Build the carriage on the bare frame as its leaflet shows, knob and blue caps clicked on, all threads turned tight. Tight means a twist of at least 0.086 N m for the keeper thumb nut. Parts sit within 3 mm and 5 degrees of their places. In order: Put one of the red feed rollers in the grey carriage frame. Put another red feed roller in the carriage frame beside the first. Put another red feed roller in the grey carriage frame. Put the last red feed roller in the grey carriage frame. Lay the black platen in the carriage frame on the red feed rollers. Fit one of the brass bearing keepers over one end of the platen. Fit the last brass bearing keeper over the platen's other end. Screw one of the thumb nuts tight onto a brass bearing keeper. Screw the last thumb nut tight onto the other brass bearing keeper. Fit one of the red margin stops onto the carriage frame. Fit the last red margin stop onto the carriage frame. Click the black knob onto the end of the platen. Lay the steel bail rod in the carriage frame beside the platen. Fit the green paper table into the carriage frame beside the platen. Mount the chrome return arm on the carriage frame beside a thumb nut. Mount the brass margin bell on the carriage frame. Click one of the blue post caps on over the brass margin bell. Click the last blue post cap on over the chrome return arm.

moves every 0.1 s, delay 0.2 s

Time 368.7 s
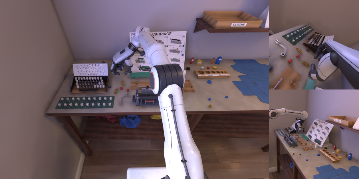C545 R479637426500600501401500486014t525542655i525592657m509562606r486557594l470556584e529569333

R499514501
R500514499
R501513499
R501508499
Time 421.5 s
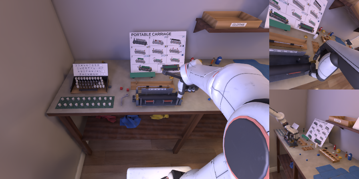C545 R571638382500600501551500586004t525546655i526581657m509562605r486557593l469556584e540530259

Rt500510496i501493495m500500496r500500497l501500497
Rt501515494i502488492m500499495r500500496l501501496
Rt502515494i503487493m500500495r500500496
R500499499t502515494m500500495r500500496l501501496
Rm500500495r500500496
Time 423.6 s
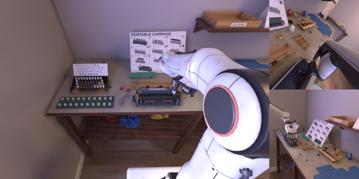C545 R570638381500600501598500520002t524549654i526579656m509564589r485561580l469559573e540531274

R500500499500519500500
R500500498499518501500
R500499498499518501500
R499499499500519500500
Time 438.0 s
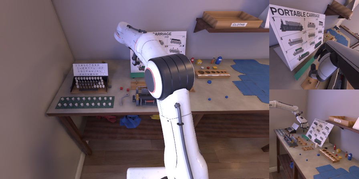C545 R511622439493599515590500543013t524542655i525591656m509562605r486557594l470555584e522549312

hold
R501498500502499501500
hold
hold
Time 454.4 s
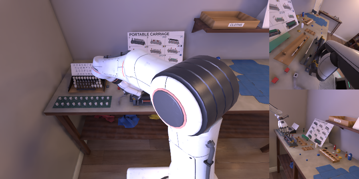C545 R501637381499598522600501502005t525547655i526582657m509564589r486562579l469560572e523535284

R513499506491500500500
R514500501491500500500
R513500496492500500500
R510500491495500500500t498502499
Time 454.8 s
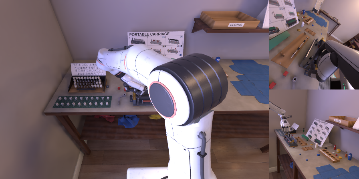C545 R505636384499600509600501502012t526542655i526585657m509564589r486562579l469560572e523537289

R507501487t496503499r501500500l499500500
R503501484
R499502483t491503500
R494504486t490499501r499500500l501500500
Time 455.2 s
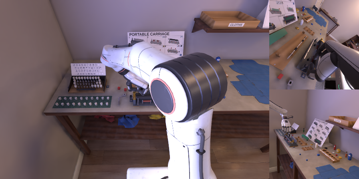C545 R509635381499600502600501501010t532543654i526586657m509564589r487562579l468560572e524536289

R490504491t493497503
R488503496t495495503
R488502502t499493504
R491501507
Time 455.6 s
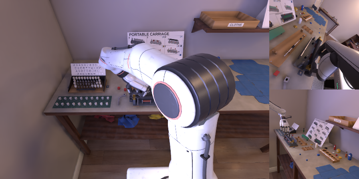C545 R506636377499600501600501501006t521548653i526586657m509564589r486562579l468560572e523536288

R495500510t503496502
R500499511t503498500
R505500511t504500500
R509499507t503501499
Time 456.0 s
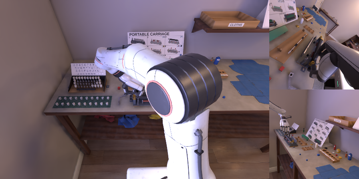C545 R503636380500600501600500502013t522541656i526586657m509564589r486562579l468560572e521538292

R511499504t503502499
R513499500t502503499
R512499496t500504499
R510499491t499505498
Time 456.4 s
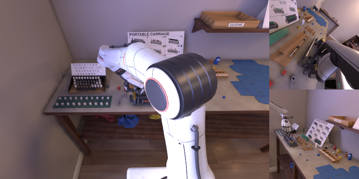C545 R505636383499600501600501502014t526540656i526586657m509564589r486562579l468560572e522538293

R507500487t497505498
R503501484
R499502483t492503500
R494504485t491499501
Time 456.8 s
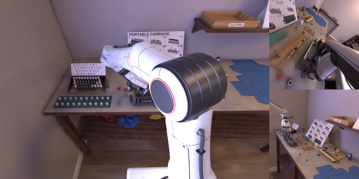C545 R509636382499600502600501501011t532543654i526586657m509564589r486562579l468560572e524537290

R489504491t493496503
R487503497t495494503
R488502502t497492504
R491502506t500491504
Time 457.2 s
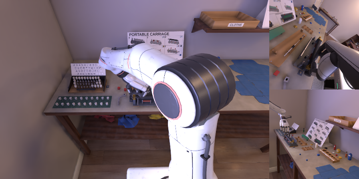C545 R506636377499600502600501501004t522550652i526586657m509564589r486562579l468560572e523536288

R494502510t503493504
R499500512t504496502
R504500511t504499501
R509499507t503502499
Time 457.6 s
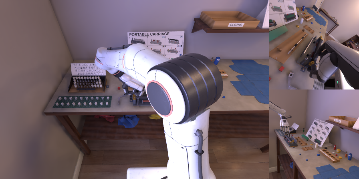C545 R503637380499600501600500502013t522541656i526586657m509564589r486562579l468560572e521538292

R511499504t502504498
R512499500
R512499495t500505498r501500500
R510499490
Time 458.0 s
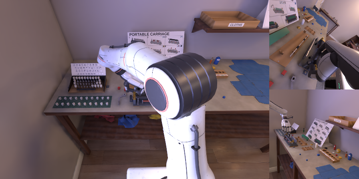C545 R506637384499600501600501502014t526540656i526586657m509564589r486562579l468560572e522538293

R508500487t497505498
R503501484t494504499r499500500
R498503483t492503500
R493504486t491499502
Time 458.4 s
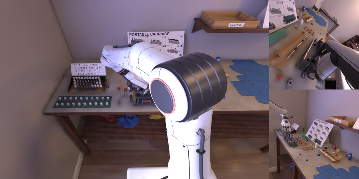C545 R509636381499600502600501501009t532545653i526586657m509564589r487562579l468560572e524536289

R490504491t493496503
R488503496t495494503
R488502502t498492504
R491501507t501492503
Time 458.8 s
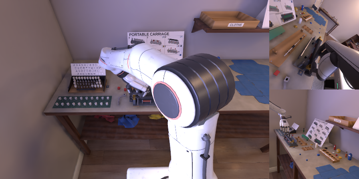C545 R507636377499600502600501501004t523550652i526586657m509564589r486561579l468560572e524536288

R494501510t503494502
R500500511t504497501
R505499510t504500500
R508499507t503503499
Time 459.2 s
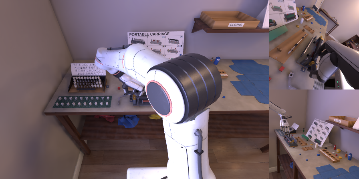C545 R503637380499600501600500502013t521541656i526586657m509564589r486561579l468560572e521538291

R511499504
R513499500t501504499
R513499496t500505498
R510500491t499505498
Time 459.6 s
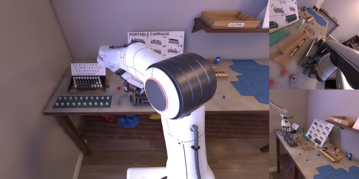C545 R505637383499600501600501502014t526540656i526586657m509564589r486561579l468560572e521538293

R507500487t497505498
R503501484
R499502483t492503500
R494504485t491500501
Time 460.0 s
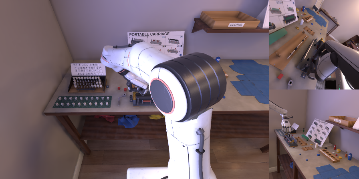C545 R509636382499600502600501501011t532543654i526586657m509564589r486561579l468560572e524537290

R489504490t493496503
R488503496t495494504
R488502502t497492504
R490502507t500491504
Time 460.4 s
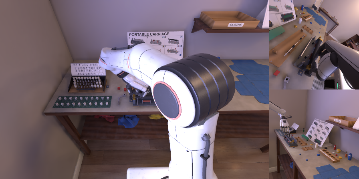C545 R507636377499600502600501501003t524551651i526586657m509564589r486561579l468560572e524536288

R494502510t503493503r501500500
R500500511t504496502
R504499511t504499501
R508499508t503500500
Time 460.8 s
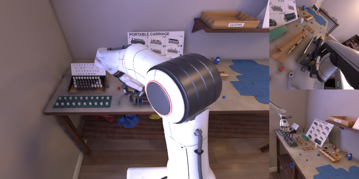C545 R503637380499600501600501502012t521541656i526586657m509564589r486561579l468560572e521538291

R511499504t503502499r499500500
R513499499
R512499495t501504498
R510499491t499505498
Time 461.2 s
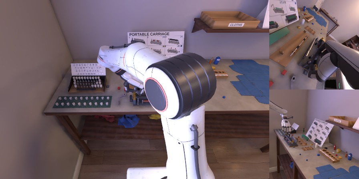C545 R505637383499600501600501502015t526539657i526586657m509564589r487561579l468560572e521538293

R508499487t497506498
R503500485t494506498
R498502483
R493504485t491500500
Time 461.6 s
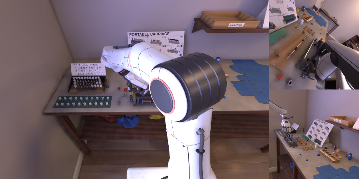C545 R509636382499600502600501501013t533541655i526586657m509564589r486561579l468560572e524537290

R490504490t492496502
Rt494494503
R496502497t495491504
Rt499492504
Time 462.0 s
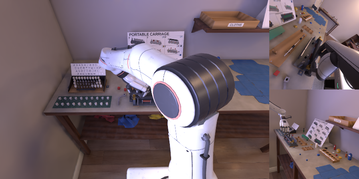C545 R507636377499600502600501501003t525551651i526586657m509564589r486561579l468560572e524536288

R500500499t501494503
Rt503499501
Rt504501500
R498499501t504502499
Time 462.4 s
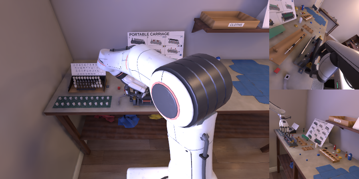C545 R506637377499600501600501502013t521541656i526586657m509564589r486561579l468560572e523536288

R493499503t504502499
R492499506t504502499
R494499510t505501499
R498499512t505502499
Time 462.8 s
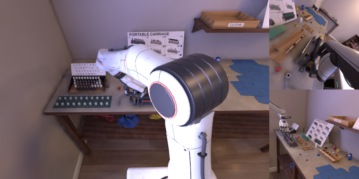C545 R504637377499600501600501502011t523542655i526586657m509564589r486561579l468560572e523536289

R503500512
R507500510
R510499506t500502500
R512499502
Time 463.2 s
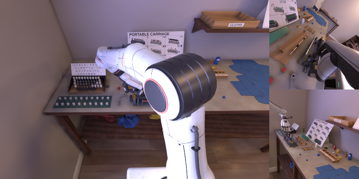C545 R504637383500600501600500502011t528543654i526586657m509564589r486561579l468560572e521538293

R512499498t499501500
R511499493t498501500
R509500489t497501500
R505500486t495501500
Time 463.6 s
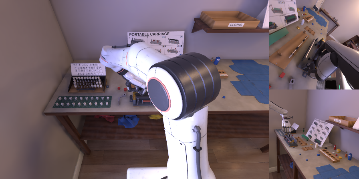C545 R508637383499600501600501502010t529544655i526586657m509564589r486561579l468560572e522538292

R500501483t492501500
R495503484
R491504488t490496502
R488504494t493494503
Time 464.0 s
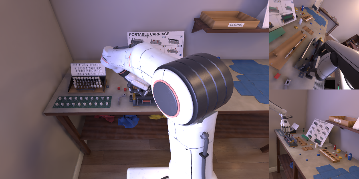C545 R509636379499600502600501501006t529548652i526586657m509564589r486561579l468560572e524536289

R487503499t494492504
R488502504t498491504
R492501508t501492504
R495501508t503496502
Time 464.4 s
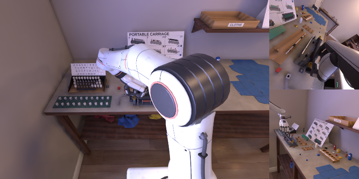C545 R503637378499600501600501501010t520543655i526586657m509564589r486561579l468560572e522537289

R496503503500497500500t504502500i499501500m500499505r500499502l500499502
R497504500500486500500t503506498m500499508r500495505l501497507
R500501500500469500500t502506498m500499508r500497509l502495507
R502499500500458500500t501504499m500499508r499499506l501498507
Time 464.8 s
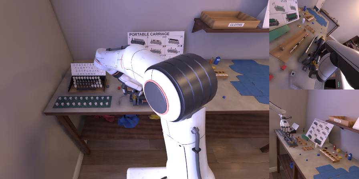C545 R501638380500600501599500511011t524543656i525586657m509563594r486559582l468558574e521537290

R502499499500455501500t501503499m500500503r499501505l501499503
R501499499501456501500m499500503r500500503l500500502
R502499499501460501500
R502499499501471500500t499501500
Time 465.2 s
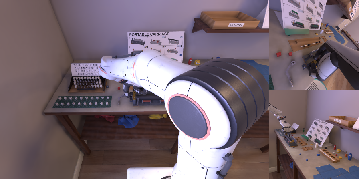C545 R501639381500600499578501563007t525546654i525587657m509562600r486558589l469556581e528533279

R502499499502486500500m500500501
Rt499500500
R501499499501500501500
Rt499500500
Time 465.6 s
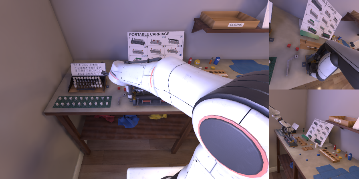C545 R501638381500600501552499586007t525547654i525587657m509562601r486558590l469555581e535530269

R501499500
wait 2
R500500500
R500500501t501500500
hold
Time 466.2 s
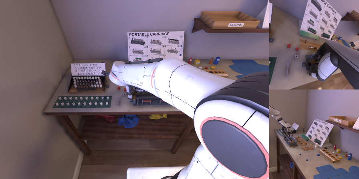C545 R501638381500600501552499585007t524546654i525587657m509562602r486558590l469555581e536530268

hold
Rt501500500
Ri501496499m500500504r500499504l501500503
Ri501494499
hold
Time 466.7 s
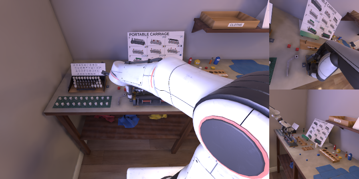C545 R501638381500600501552499585007t524546655i525587657m509562602r486558590l469555581e535531269

Ri500495500
Ri500496500
Ri500495500
Rt500503499i500498499
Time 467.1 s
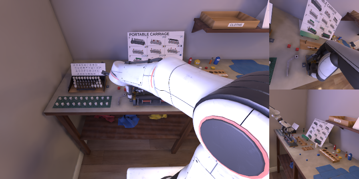C545 R501638381500600501552499585004t524546655i526581657m509562605r486557594l470555584e535531269

Rt501509497i501493496m500500497r500501497l500501498
Rt502514494i503489493m500499495r500500496l501500496
Rt502515494i503487493r500500496l501501496
Rt502515494i502487493m500500495r500500496l501501496
Rt502513495i501488494m500500495r500500496l501501496
Rt502509497i501493497r499500496
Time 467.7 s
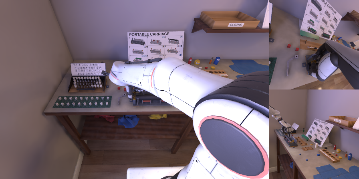C545 R501639381500600501552499585001t524548654i527579656m509561601r486557590l470556581e535531269

Rt501507498i501494498m500500496r499501496l500501497
Rm500500496r500501496l500501497
R501499499499502500500t501509496i501493496m500500496r500501496l500501497
R501500499499515500500m500501496r500501497l500501497
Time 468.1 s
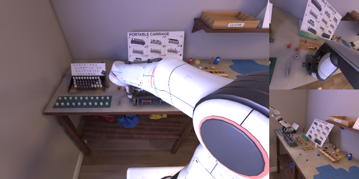C545 R501638381500600501552499585001t524548655i526579657m509561595r486557585l470557577e535531269

R501500499500529500500r499502498
R500500499500532500500i502492496m500502498r499502498
R501500498500529500500t503511495i502491495m500502499
R501500498499524500500t504512495i502489494r500502499
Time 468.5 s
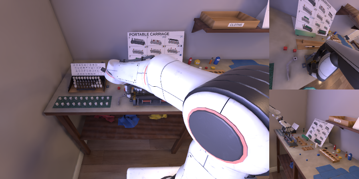C545 R501638381499600501570500572002t523548654i526579656m509562590r486558581l469559573e532531273

R501499499499520500500t504514494i502488493r500502499
R501499498499519500500t503515494i502487493
R501499498500519500500
R501500498500519500500
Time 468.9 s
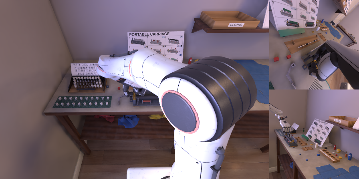C545 R501639381499600501593500537001t524549654i527578656m509564589r486561580l469559572e525535284

R501500498500519500500
R501499498499519500500
R501499498499519500500
R500500497500519500500
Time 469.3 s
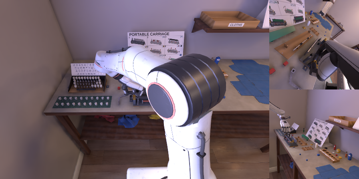C545 R501639381499600502599500513001t523549654i527578656m509564589r486561580l469559572e521537289

R500500497500519501500
R500500497500519501500
R500499498500519500500
R500499498500518500500
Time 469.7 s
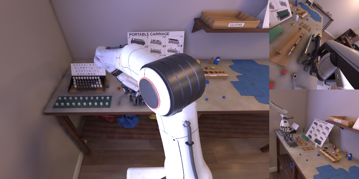C545 R501639380500600501599501484001t523549654i527579656m509564589r486561580l469559572e518541296

R500500498500517501500
R499500497500511501500
hold
hold
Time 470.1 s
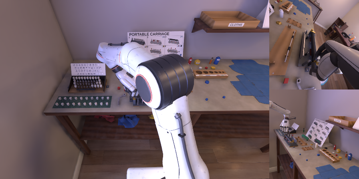C545 R501639380500600501590501456001t525549654i527579656m509564589r486561580l469559572e517545303

R499500496500498501500t502510495i501490495
R499500496500497501500t501504499i500497499
R499500496500497500500t500499500i500501500
R499499496500494500500
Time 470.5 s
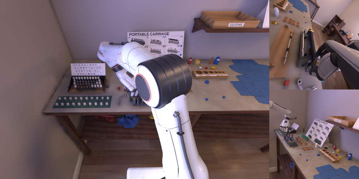C545 R501639380500600501589501455001t525549654i527579656m509564589r486561580l469559572e517545303

R500499498500483500500t499498500i500501500
R501500499500470500500t499498500i500502500
R502499499501462500500t499496499i500503499
R502498499501459500500i500503499
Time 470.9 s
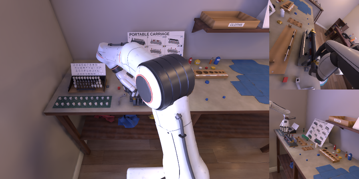C545 R501639380500600500594500467004t525547655i527581657m509564589r486561580l469559572e517543300

R502498500501458500500t500499500i500503500m500499502r500499501l500499501
R502498501501457500500t500502500i499503500m500499507r500496504l500499504
R502499500500457500500m500499507
R501499500501459500500t499502501m500499505r500498503l500500503
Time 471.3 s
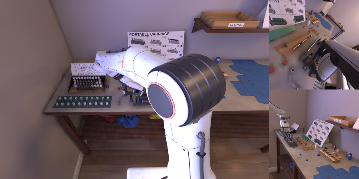C545 R501639380500600500597500525009t525544654i526585656m509564590r486561580l469559573e523536287

R501499499501475501500t499502501r500500502l501500502
R502499498501491501500t499501501r500501502
R501500500501498500500l501499501
Rr500501501
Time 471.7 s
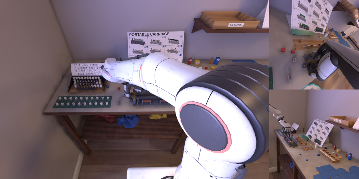C545 R501638381499600500571501570007t525546654i526587656m509562597r486557584l469558577e531532274

Rl500499501
R501500499i500498500m500500509r500499508l501498507
Ri500496501
Rt500499500
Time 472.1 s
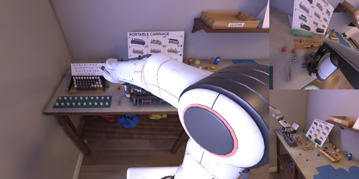C545 R501638381499600500570500572006t524547655i526587656m509562597r486558586l469557578e532531274

Ri500495500
Ri500495500
Ri501495500
Rt500502500i500498499
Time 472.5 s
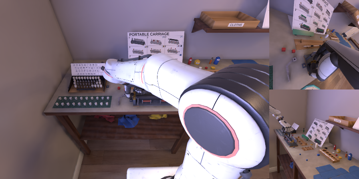C545 R501638381499600500570500572005t525547654i526583657m509562606r486557594l470555585e532531273

Rt500508497i501494495m500500496r500501497l500501497
Rt501514495i502489493m500499495r500500496l501500496
Rt502515494i503487493r500500496l501501496
Rt502515494m500500495r500500496l501501496
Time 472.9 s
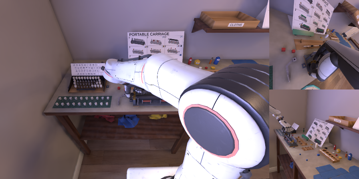C545 R501638381499600500570500572003t525547654i526580656m509562605r486557593l470555584e532531274

Ri502487493m500500495r500500496l501501496
Rm500500496r500501496
R501499500m500500496r499501496l500501497
Rm500500496r499501496l500501497
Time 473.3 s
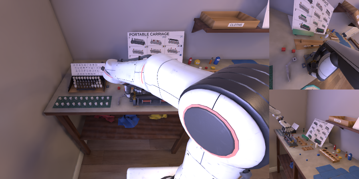C545 R501639381500600501570500572000t525549654i527579656m509562598r486557587l470557578e532531274

R501499500500501500500
R501499500500508500500m500501496r500501497l500501497
R501499499500515500500
R501499499500518500500
